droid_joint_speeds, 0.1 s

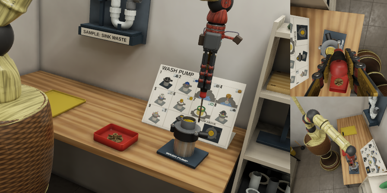R joints 53 29 21 67 0 63 -148, 451 -561 337, 1 0 -100, -100 -8 -1, 30. Torso joints 309. Base. Camera -635 -738 666, 88 32 -36, 38 -92 11

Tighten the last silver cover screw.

[0.00, 0.02, 0.01, 0.00, -0.02, 0.00, -0.19, 0.84, 0.000, 0.000, 0.000, 0.00]
